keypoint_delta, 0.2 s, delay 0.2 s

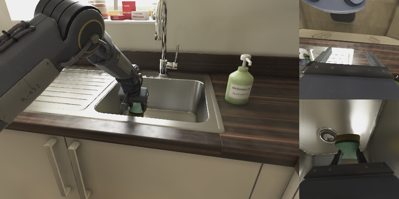R -55 403 712, 10 87 49, -98 0 19, 42. L -596 41 461, 0 100 0, -98 0 19, 110. Camera 1232, 0 46 89, 100 0 0

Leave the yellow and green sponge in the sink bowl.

R499552499497500501506501500 L500500500
